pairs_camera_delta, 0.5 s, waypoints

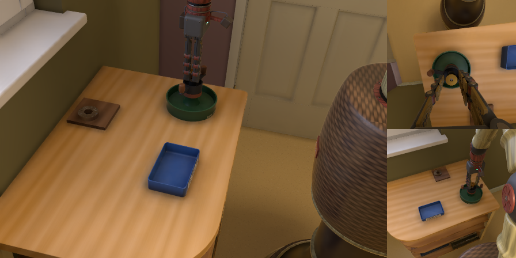R 2 -170 1215, -6 78 62, -28 59 -76, 41. Base. Camera 1479, 7 -78 -63

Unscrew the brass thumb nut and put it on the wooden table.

position x=-1 y=+0 z=+0 rotation rx=-3.8 ry=+49.9 rz=+40.2 | base forward=+0 left=+0 turn_left=+0.0
